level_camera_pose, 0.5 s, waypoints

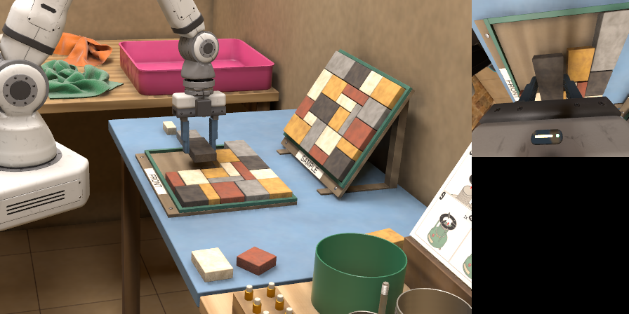R -52 602 1570, 4 99 -12, 95 0 31, 50. Camera 661, 2 37 93, 100 -5 0
R487651643504599488595500531050

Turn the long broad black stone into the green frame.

R487656642504599489595500531041
